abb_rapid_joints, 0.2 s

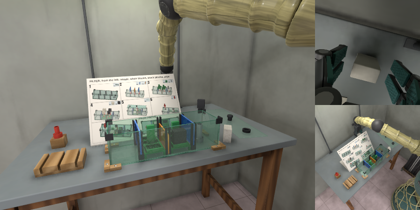R joints 114 27 -50 67 43 -58 -15, 649 -874 63, 0 0 -100, -84 -55 0, 84. Torso joints 622. Base. Camera 337 138 341, 34 -90 -27, -94 -34 -3
MoveAbsJ [113.9,27.0,-49.6,67.1,43.1,-57.7,-14.8], vmax, fine, tool0;
g_MoveTo 84.0;
Set_torso [621.8];
Set_base [0.0,0.0,0.0];

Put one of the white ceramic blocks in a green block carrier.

MoveAbsJ [113.8,27.1,-49.5,67.0,43.1,-57.6,-14.8], vmax, fine, tool0;
